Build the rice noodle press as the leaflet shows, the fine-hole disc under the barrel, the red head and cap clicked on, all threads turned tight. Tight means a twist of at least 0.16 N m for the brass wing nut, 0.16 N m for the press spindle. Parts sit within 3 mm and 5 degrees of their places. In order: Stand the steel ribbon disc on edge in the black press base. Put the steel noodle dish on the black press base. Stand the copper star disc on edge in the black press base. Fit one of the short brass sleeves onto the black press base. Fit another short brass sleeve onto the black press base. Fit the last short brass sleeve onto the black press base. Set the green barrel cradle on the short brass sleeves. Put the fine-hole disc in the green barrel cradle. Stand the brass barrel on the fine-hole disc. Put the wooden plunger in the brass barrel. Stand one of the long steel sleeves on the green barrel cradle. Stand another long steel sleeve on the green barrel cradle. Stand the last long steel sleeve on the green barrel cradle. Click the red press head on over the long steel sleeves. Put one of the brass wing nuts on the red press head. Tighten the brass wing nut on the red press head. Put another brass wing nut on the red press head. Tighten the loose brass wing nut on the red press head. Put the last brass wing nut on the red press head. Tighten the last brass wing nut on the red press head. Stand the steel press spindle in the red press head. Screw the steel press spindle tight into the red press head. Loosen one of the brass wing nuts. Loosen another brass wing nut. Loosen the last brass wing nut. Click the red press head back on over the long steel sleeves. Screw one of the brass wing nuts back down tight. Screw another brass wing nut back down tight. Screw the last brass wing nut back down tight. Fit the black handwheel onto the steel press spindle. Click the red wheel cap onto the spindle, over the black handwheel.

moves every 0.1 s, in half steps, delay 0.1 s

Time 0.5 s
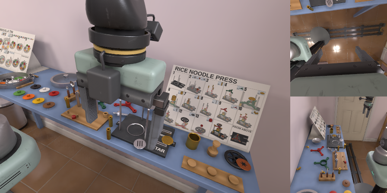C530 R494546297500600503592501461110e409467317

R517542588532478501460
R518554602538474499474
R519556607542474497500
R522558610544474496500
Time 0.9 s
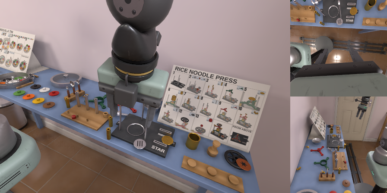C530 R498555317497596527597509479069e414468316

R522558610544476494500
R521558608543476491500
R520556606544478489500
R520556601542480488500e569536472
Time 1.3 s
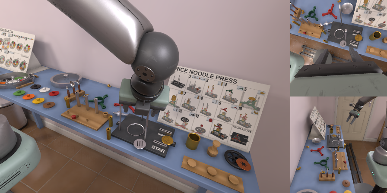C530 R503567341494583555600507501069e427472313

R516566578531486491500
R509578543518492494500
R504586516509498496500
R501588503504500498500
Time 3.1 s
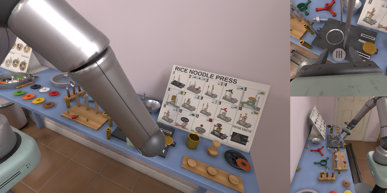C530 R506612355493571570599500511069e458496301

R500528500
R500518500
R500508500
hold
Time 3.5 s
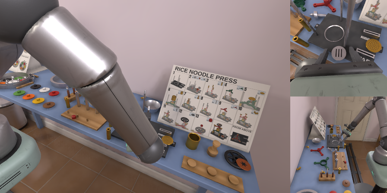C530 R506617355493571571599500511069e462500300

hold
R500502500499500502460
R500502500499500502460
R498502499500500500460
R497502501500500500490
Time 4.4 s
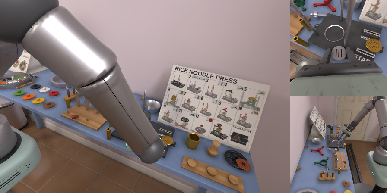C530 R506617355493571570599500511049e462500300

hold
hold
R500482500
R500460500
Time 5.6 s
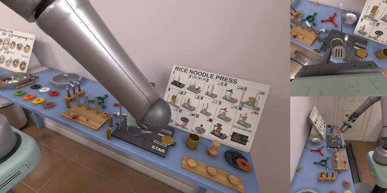C530 R506588355493571570599500510049e446484306

R502428501500504504500
R505432503499512509500
R512450507496532526500
R521470512495552544500
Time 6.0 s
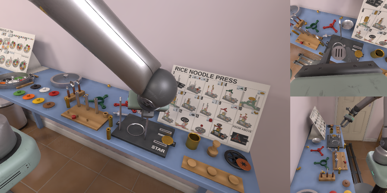C530 R506573355494571570600506503049e437478309

R524482515496566553500
R526484516497574559500
R528486515499576560500
R528490515499576560500
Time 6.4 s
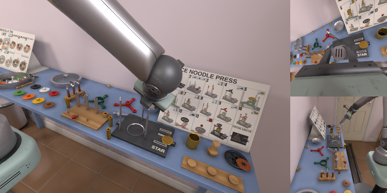C530 R512568359500572570577544455049e436477314

R526494516501576559500
R526494516502576558500
R527496514504576559500
R527500517506576560500
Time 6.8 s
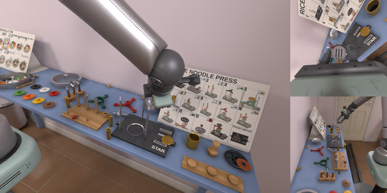C530 R518567362507572569515567427049e436477318

R527504517509578559500
R527506514511578558500
R527512514514576558500
R527522517514576558500
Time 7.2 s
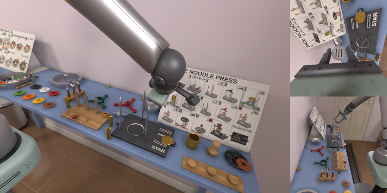C530 R524568365515572568445563445049e438478322

R527532517516576559500
R527538514517578557500
R527546514520576556500
R524552515522572553500
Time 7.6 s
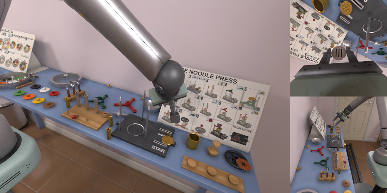C530 R530575369522572566405532497049e442480326

R521566512518560544500
R515580507514544532500
R508596502507524516500e551542496
R503602499e556548489
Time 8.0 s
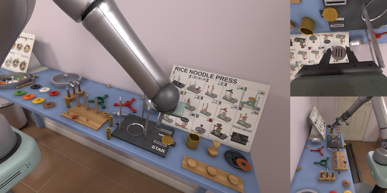C530 R534591371527571565407501538049e451487329

R500584500500500500500
R500558500
R498530499
R499510502
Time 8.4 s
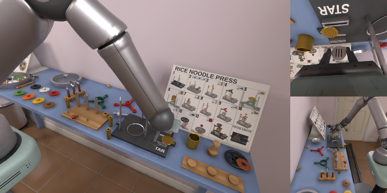C530 R534608371527571565408500539049e461496327

R499502502
hold
hold
hold
R501494505490500505500
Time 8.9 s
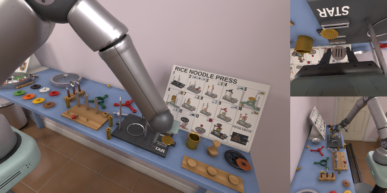C530 R534608371528571565408501538049e461496327

R504490509478500510500
R505494515472500511500
R506500513475498511500
R505502508484500507500
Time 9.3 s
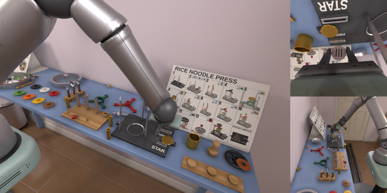C530 R534607373523580555408500538049e459495335

R502502501493500503500
R500500500497500501500
hold
hold
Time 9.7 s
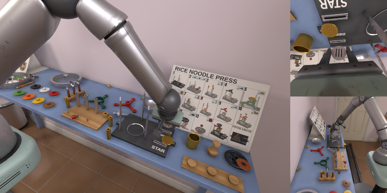C530 R535608374520585549407500538049e458495340

hold
R501506498
R499514497501502498500
R501516498
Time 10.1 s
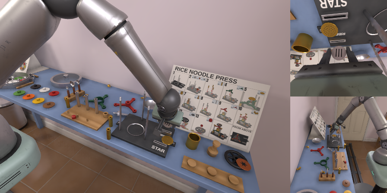C530 R535608374520585549407500538049e458496340

R500512500
R500508500
hold
hold
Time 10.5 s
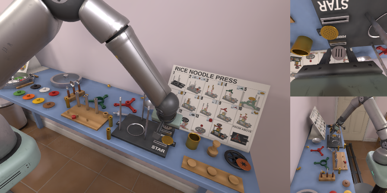C530 R535611374521585549408500539049e460497340

hold
R500504500
R500510500
R501510498
R501506498500500500514
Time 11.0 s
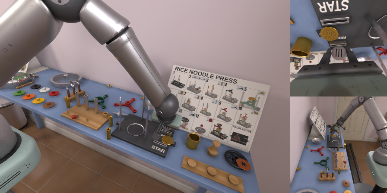C530 R535612374521585549408500539049e460497340

hold
hold
hold
hold
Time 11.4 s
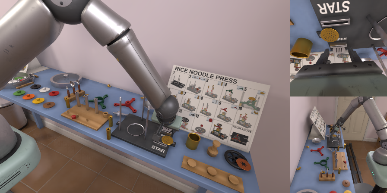C530 R535613373521585549408500539063e461498340

hold
hold
hold
R505490515511486497506
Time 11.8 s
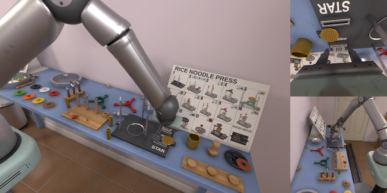C530 R535613373521585549408500539063e461498340

R510480530524474496500
R514482534527470493500
R513490536527472493500
R509494524519482495500
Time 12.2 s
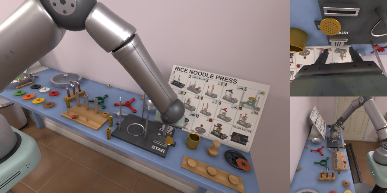C530 R537610379515577562403499524069e465501335

hold
hold
R500502500501500498500
hold
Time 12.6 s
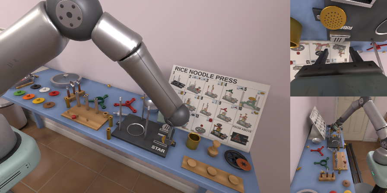C530 R538609382511571570401500516069e467505332

R500500500
hold
hold
R500516500
R501534498499500502500
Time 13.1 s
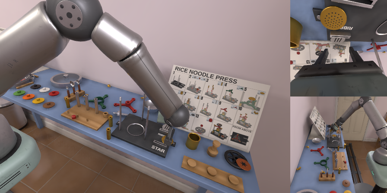C530 R538609382511570570401501516069e468505332

R501538498
R498530499
R498518499
R500510500
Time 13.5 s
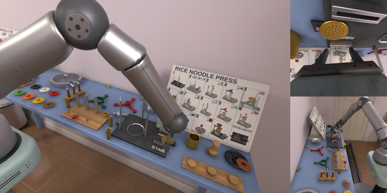C530 R538617381511571570401500516069e470509332

hold
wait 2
R500504500500500500460
R500504500500500500460
R502504501499500502460
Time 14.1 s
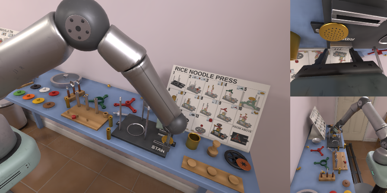C530 R538617381511570570401500516065e471509331

R502504501499500502490
R499504502500500500490
R500504500500500500490
hold
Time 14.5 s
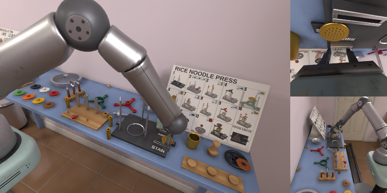C530 R538617381511570570401500516049e471509331

R500504500
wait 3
R500486500
R498462499498496496500
R497428498496478476500
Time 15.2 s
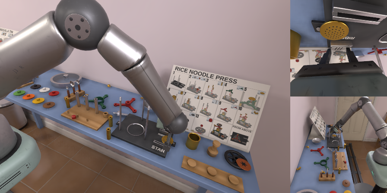C530 R539615381511571570401500515049e470509331

R497408493492458455500
R496406488489444442500
R496416488487438433500
R496430488486434431500
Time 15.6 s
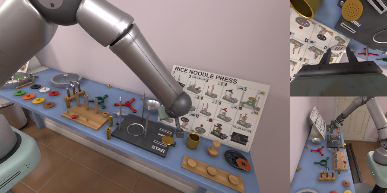C530 R538596380514571569408536481049e462497329

R494444487484434430500
R496460488484434430500
R494474487483434429500
R497488486481434430500
